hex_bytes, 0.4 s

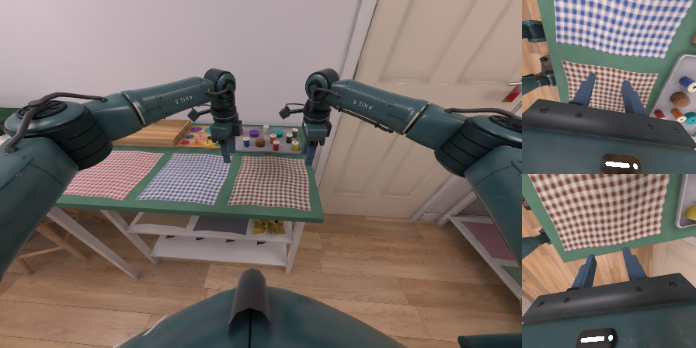R 149 324 452, 1 100 0, 7 0 100, 47. L -101 326 464, 0 100 0, 19 0 98, 46. Base. Camera 435, 0 66 75, 100 0 0

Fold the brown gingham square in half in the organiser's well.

8337FAA5C800800800934714872A4C7F48056C6943800800800
